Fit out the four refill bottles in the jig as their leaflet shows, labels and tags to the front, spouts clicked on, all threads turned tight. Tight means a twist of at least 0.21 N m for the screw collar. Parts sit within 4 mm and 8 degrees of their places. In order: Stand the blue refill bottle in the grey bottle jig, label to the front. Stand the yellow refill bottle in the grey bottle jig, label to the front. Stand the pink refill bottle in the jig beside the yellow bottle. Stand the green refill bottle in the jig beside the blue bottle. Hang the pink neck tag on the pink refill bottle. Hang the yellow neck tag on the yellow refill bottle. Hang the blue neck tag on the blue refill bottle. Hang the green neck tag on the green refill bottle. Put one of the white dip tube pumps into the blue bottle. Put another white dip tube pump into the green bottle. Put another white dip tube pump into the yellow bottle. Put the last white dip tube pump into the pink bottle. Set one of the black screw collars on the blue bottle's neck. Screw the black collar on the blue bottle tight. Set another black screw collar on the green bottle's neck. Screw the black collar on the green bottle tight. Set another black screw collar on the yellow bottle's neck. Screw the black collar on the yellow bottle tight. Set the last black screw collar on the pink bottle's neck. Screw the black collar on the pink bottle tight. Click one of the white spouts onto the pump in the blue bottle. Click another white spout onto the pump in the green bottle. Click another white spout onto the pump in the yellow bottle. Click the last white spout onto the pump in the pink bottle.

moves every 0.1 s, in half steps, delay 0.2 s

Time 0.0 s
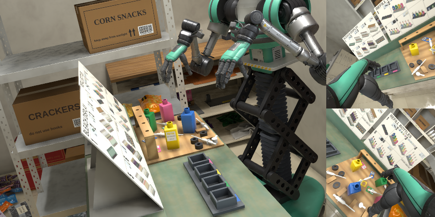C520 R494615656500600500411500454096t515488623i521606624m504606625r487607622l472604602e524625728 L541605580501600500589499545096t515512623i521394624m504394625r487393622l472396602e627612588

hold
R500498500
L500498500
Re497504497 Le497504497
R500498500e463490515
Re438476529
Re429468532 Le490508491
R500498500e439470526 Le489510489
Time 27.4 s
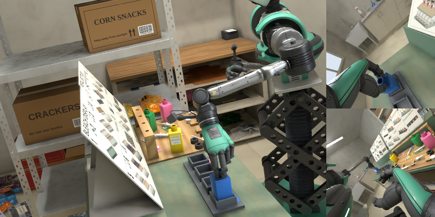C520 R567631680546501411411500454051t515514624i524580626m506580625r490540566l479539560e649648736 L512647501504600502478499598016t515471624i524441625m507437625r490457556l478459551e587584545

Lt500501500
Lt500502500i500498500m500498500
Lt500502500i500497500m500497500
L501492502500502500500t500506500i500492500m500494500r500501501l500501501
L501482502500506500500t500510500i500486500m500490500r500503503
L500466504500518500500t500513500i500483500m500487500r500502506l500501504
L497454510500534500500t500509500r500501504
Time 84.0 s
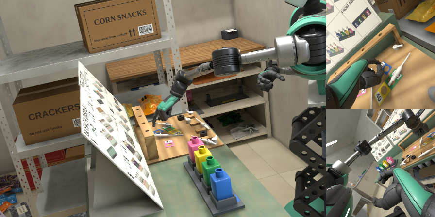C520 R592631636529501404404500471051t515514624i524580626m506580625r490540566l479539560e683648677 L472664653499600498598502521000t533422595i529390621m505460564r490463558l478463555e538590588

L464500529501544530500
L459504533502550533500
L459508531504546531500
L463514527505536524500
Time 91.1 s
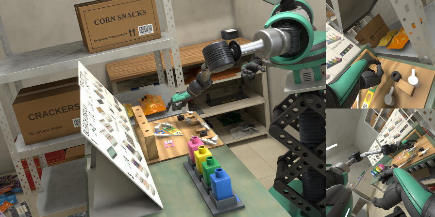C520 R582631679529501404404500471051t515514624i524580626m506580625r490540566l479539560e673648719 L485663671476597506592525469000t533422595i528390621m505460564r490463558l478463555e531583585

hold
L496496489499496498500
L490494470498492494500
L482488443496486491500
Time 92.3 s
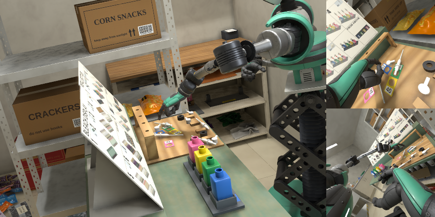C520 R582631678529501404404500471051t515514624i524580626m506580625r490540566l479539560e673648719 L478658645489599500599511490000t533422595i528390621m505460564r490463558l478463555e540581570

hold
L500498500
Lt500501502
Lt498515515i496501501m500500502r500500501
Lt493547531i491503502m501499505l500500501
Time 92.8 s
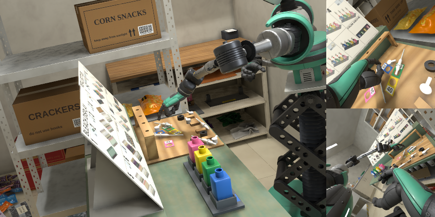C520 R582631678529501404404500471051t515514624i524580626m506580625r490540566l479539560e673648719 L478658645489599499599511490000t533422595i528390621m505460564r490463558l478463555e540581570

Lt488574528i490504502m501498507r500498505l501500501
Lt487567515i492504502m501499506r500499504l501499504
Lt488548500i495502501m500498505
Lt492524495m500498504r500500502
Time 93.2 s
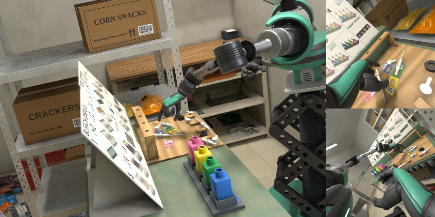C520 R582631679529501404404500471051t515514624i524580626m506580625r490540566l479539560e673648719 L478658645489599499599511490036t525477627i519393623m506459570r490462561l478463556e540581570

hold
Lr500499501l500499501
Lr500499501
Lt500501500r500499501
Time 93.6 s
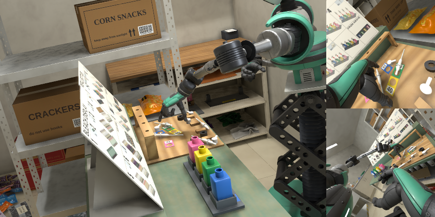C520 R582631678529501404404500471051t515514624i524580626m506580625r490540566l479539560e673648719 L478658645489599499599511490070t515511623i516394624m506457574r490461564l478462559e540581570

Lr500499501
Lr500499501l501500500
L500500500t500492502i499508502
L497502493499498498500t500487502i499514502
L495506481499496498500t500485500i500516498
L490514463500490496500t500488496i500512494
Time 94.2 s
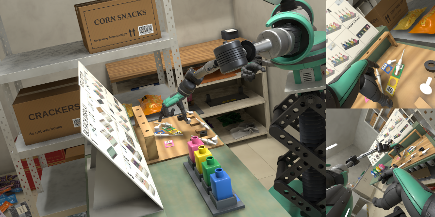C520 R582631678529501404404500471051t515514624i524580626m506580625r490540566l479539560e673648719 L478658645489599499599511490066t515509624i515398625m506457574r490460566l479461559e540581570

L484520448500486494500t500490491i500510487
L479524431499482492500t501488484i501510485
L476528423499480492500t501491486i500504492
L477528425500480494500t500496492i501503495
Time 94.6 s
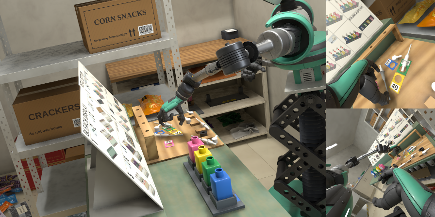C520 R582631678529501404404500471051t515514624i524580626m506580625r490540566l479539560e673648719 L476661637493600498600507497039t515491619i515417616m506457574r490460566l479461559e541582567

L481524435500484494500t499499499i500501500m500500499e512504487
L485516450500488496500t500497500i501505498m500500498r500500498l500500498e506498493
L491510467500492496500t500499500i499500500m500500499r500500501l500501500
L496506484t500497499i500502499m500500499r500500499l500500499
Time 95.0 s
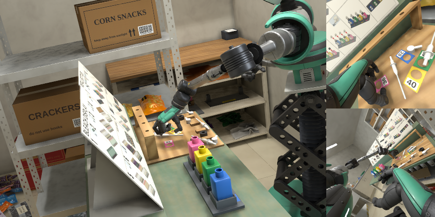C520 R582631678529501404404500471051t515514624i524580626m506580625r490540566l479539560e673648719 L472667622498600498599502510030t516485608i516422609m506456574r490460566l479461559e545584564

Lt500501499i500498499m500500501r500500501l500500501
L500500500
hold
hold
L500508500
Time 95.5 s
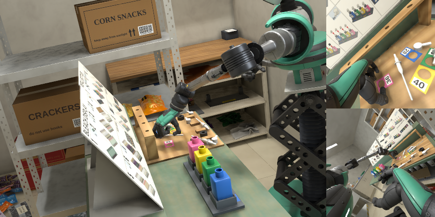C520 R582631678529501404404500471051t515514624i524580626m506580625r490540566l479539560e673648719 L471668619500600498599500512029t516484607i516422607m506456574r490460566l479461559e545584563

L499516498
L499528498500498500500
L499534498
L501530502
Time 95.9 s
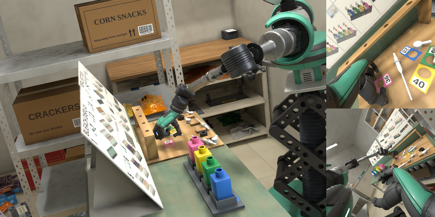C520 R582631678529501404404500471051t515514624i524580626m506580625r490540566l479539560e673648719 L471670619500600498599500513029t516484607i516422607m506456574r490460566l479461559e545584563

L500520500
hold
L502504499
hold
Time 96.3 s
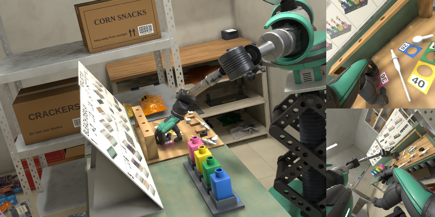C520 R582631679529501404404500471051t515514624i524580626m506580625r490540566l479539560e673648719 L471676619500600498599500513029t516484607i516422607m506456574r490460566l479461559e543586565

hold
hold
Lt501494499i501505500
hold
hold
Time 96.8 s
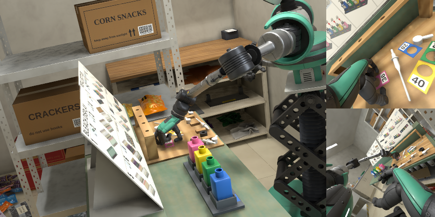C520 R582631678529501404404500471051t515514624i524580626m506580625r490540566l479539560e673648719 L471676619500600498599501513028t516483607i516423607m506456574r490460566l479461559e543586565

L500500500i500505501
hold
Lt500501501i500504501
Lt499503500i500501500
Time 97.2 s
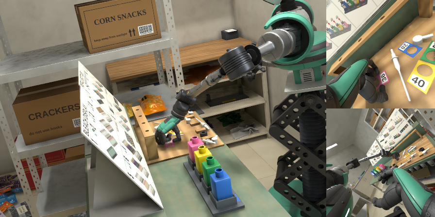C520 R582631678529501404404500471051t515514624i524580626m506580625r490540566l479539560e673648719 L471676619500600498599501513020t517478606i517428607m506456574r490460566l479461559e543586565

Lt500500499i501502499m500500499r500500499l500500499
Lt500496499i501505499m500500497r500500497l501500497
hold
Lm500500497r500500497
Lm500500497r500500497l500500498
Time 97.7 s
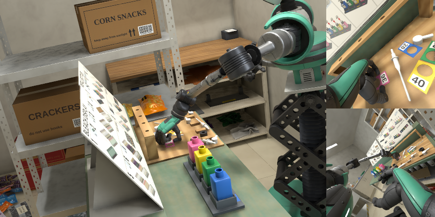C520 R582631678529501404404500471051t515514624i524580626m506580625r490540566l479539560e673648719 L471676619500600498599501513020t517479606i517430607m506456572r490460564l479461558e543586565

Lm500500497l500500498
L500500500501500502500m500500497r500500497l500499498
L500494500
L500488500m500500497r500499498l500499498
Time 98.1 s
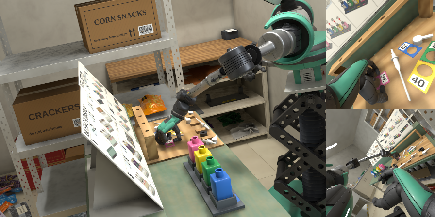C520 R583631678529501404404500471051t515514624i524580626m506580625r490540566l479539560e673648719 L471675619500600498599501513020t516478607i517430608m506456568r490460561l479461555e543586565

L498480501
L500476500
L502472499500504500500i501505498m500499499r499499499l500499499
L506468493500508500500
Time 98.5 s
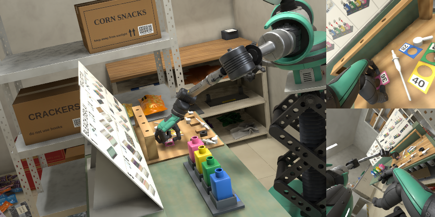C520 R582631678529501404404500471051t515514624i524580626m506580625r490540566l479539560e673648719 L471674619499600498599501513020t517478607i517430608m506456566r490459559l479460553e544586564

L511460479500520500500
L523450461500534500500
L531438443500548500500
L539432431499558498500
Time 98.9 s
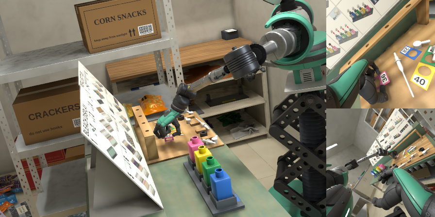C520 R582631679529501404404500471051t515514624i524580626m506580625r490540566l479539560e673648719 L472667617499600498600501507020t517478607i517430608m506455565r490458558l478459552e548585560

L542430426499564498500
L543434423499564498500
L543438423502564499500
L546448415501566497500
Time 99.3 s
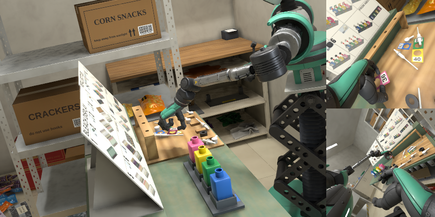C520 R582631678529501404404500471051t515514624i524580626m506580625r490540566l479539560e673648719 L481653603499600498593500464020t517478607i518430608m506455565r490458558l478459552e573588544

L551460407501572497500
L556474398501574497500
L559488393502574499500
L555500401502568499500
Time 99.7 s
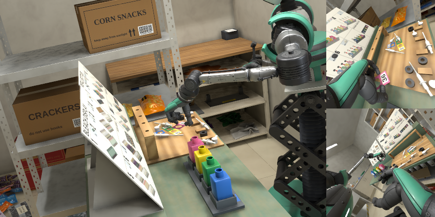C520 R582631679529501404404500471051t515514624i524580626m506580625r490540566l479539560e673648719 L490644588499600498571499430020t517478607i518430608m506455565r490458558l478459552e584591541

L545508418501558497500e503508501
L530512441501542497500e494506502
L518514465499524496500
L509512484499510496500
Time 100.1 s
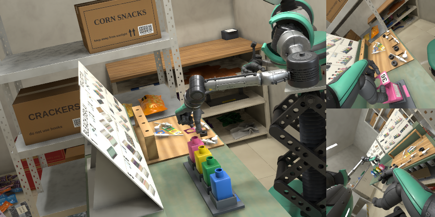C520 R583631678529501404404500471051t515514624i524580626m506580625r490540566l479539560e673648719 L502644568498600501528501404020t517478607i518430608m506455565r490458558l478459552e589594541

hold
L500502500
hold
hold
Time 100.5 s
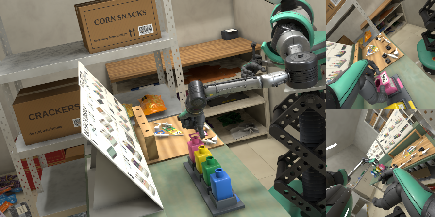C520 R582631678529501404404500471051t515514624i524580626m506580625r490540566l479539560e673648719 L504646565499600501521501402020t517478607i518430608m506455565r490458558l478459552e588594541

L500502500499500498500
L500508500499500496500
L500518500500500496500
L498524501500500496500
L500524500
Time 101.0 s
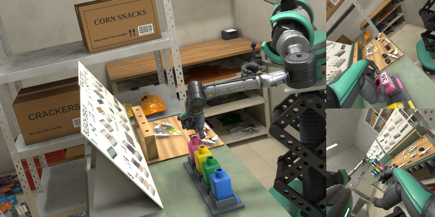C520 R582631678529501404404500471051t515514624i524580626m506580625r490540566l479539560e673648719 L504646565501600500521500402020t517478607i518430608m506455565r490458558l478459552e587593541

L500518500
L500510500
hold
hold
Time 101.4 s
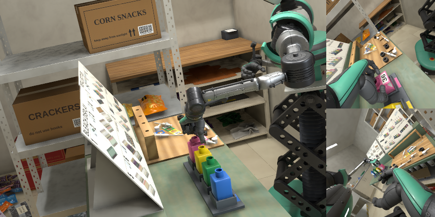C520 R582631678529501404404500471051t515514624i524580626m506580625r490540566l479539560e673648719 L503651565503600501521500402020t517478607i518430608m506455565r490458558l478459552e586593541

L500500500t500498499i500504498
Lt500499500i500501500
Lt500501500i500499500
Li500498500
Lt500503500i500497500
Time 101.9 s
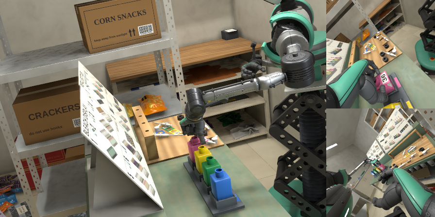C520 R582631678529501404404500471051t515514624i524580626m506580625r490540566l479539560e673648719 L503652565503600501521500402020t517478607i517430608m506455565r490458558l478459552e586593541

Lt499506500i499493499m500501504r500500502l500501502
L500492500500498500500t499505500m500500506l501502503
L500484504500494500500m500501507r500501506l500501502
L496474517500484500500m500500505l501502503
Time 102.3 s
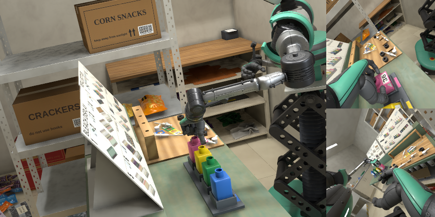C520 R582631678529501404404500471051t515514624i524580626m506580625r490540566l479539560e673648719 L503652565503600501521500402025t517481607i517426608m506456565r490459558l478459553e586593541

L492470533500472500500m500500504r500501505l501501503
L484472558500456500500m500500502r500500502l501501503
L477478584499444503500r500500502e523506497
L471486606499434503500l500500501
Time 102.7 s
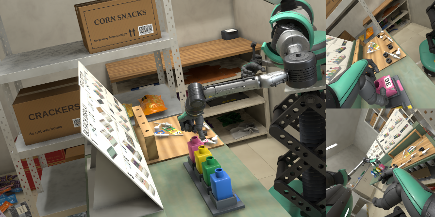C520 R582631678529501404404500471051t515514624i524580626m506580625r490540566l479539560e673648719 L503647568503600501532500405030t516484607i516422607m506456573r490460564l479461557e588593541

L467494618499428503500l500500501
L467502618501430502500
L469506613501432502500l500499501
L472516608499434503500
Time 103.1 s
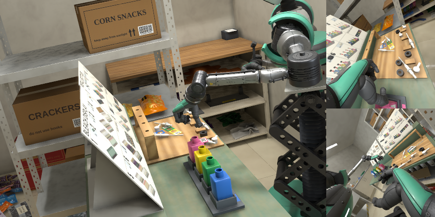C520 R583631678529501404404500471051t515514624i524580626m506580625r490540566l479539560e673648719 L497645587502600500569498428030t516484607i516422607m506456574r490460566l479462558e589592540

L471526606499436503500
L470538604499434503500
L470548604499432503500
L468556605497428503500e354480594
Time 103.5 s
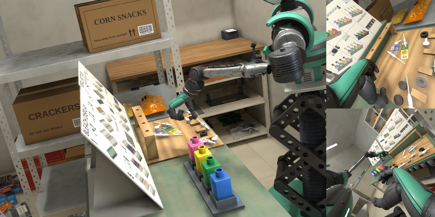C520 R583631678529501404404500471051t515514624i524580626m506580625r490540566l479539560e673648719 L490648608502600500594498467030t516484607i516422607m506456574r490460566l478461559e575587543

L467562606496426501500e353486623
L468558603496428501500e367498643
L473556595496434501500e396516644
L479544577496446501500e427518626
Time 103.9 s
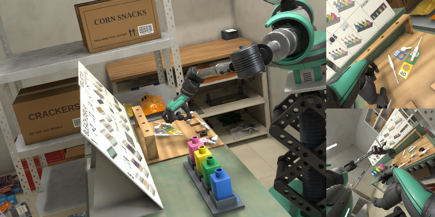C520 R582631678529501404404500471051t515514624i524580626m506580625r490540566l479539560e673648719 L484658629500600500599500515030t516484607i516422607m506456574r490460566l478461559e547584561

L485530555498462501500e458518590
L491518532498478501500
L497508514500490500500
hold
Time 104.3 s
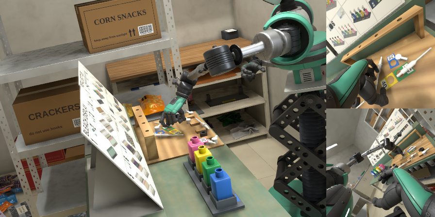C520 R582631679529501404404500471051t515514624i524580626m506580625r490540566l479539560e673648719 L479667645500600498586501551030t516484607i516422607m506456574r490460566l478461559e531587585

hold
hold
L499506498501500502500
L499516498
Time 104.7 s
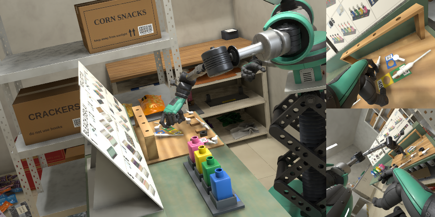C520 R582631678529501404404500471051t515514624i524580626m506580625r490540566l479539560e673648719 L478668647500600498584501555030t516484607i516422607m506456574r490460566l478461559e530588588

L499528498
L497532499
L499528498
L500520500
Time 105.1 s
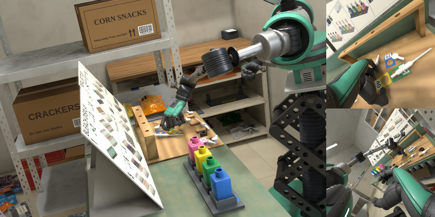C520 R582631678529501404404500471051t515514624i524580626m506580625r490540566l479539560e673648719 L478672647500600498584501555030t516484607i516422607m506456574r490460566l478461559e530590589

hold
hold
hold
Lt501495499i500505500
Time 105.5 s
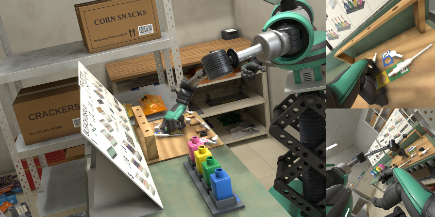C520 R582631678529501404404500471051t515514624i524580626m506580625r490540566l479539560e673648719 L478675647500600498584501555030t516484607i516422607m506456574r490460566l478461559e530592590

hold
hold
Lt500497500i500505500
Lt500497500
Li500505500
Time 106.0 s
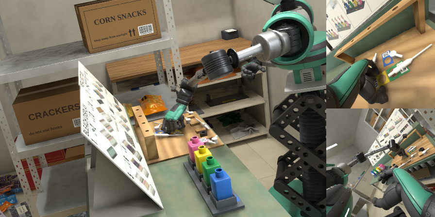C520 R582631678529501404404500471051t515514624i524580626m506580625r490540566l479539560e673648719 L478675647500600498584501555023t517480606i517427607m506456574r490460566l478461559e530592590

Lt500501500i500500501
Li500502499r500500499l501500499
Lt500498499i501503498m500500497r500500497l501500497
Lt501496499i501505498
Lm500500497r500500497
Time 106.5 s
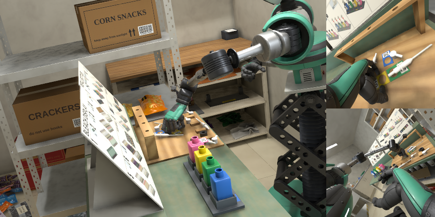C520 R582631678529501404404500471051t515514624i524580626m506580625r490540566l479539560e673648719 L478675647500600498584501555021t516479606i517431607m506456573r490460565l479461558e530592590

L502498499t500497499m500500497r500500497l500500498
L502494499m500500497l500500498
L502486499m500500497r500500497l500499498
L500480500m500500497r500499497l501499498
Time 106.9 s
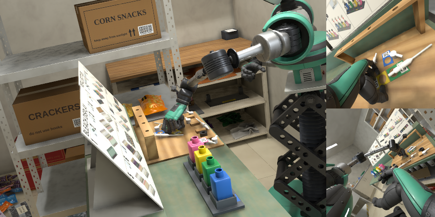C520 R582631678529501404404500471051t515514624i524580626m506580625r490540566l479539560e673648719 L478675647500600498584501555020t517478607i517430608m506456570r490460562l479461556e530592590

L500476500
L500474496500498500500m500500497r500499498l500499498
L503472490500496500500e501482491
L507468474500490500500
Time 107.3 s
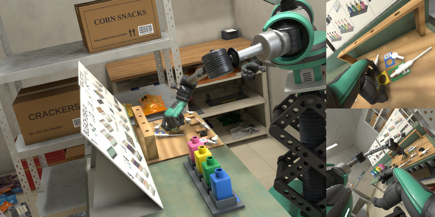C520 R582631679529501404404500471051t515514624i524580626m506580625r490540566l479539560e673648719 L478670646499600498584501555020t517478607i517430608m506456566r490459559l479459553e530590588

L511462451498482501500m500499500r500499499
L517452424500472500500
L524446402499466498500
L527442388500462500500
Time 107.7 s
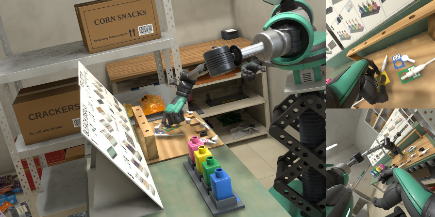C520 R582631679529501404404500471051t515514624i524580626m506580625r490540566l479539560e673648719 L481663637499600498577502564020t517478607i517430608m506456565r490458557l478459552e533586581

L529442383499460498500e553480421
L528442381499458498500e557482426
L530442381499456498500e561488431
L531450378497456499500
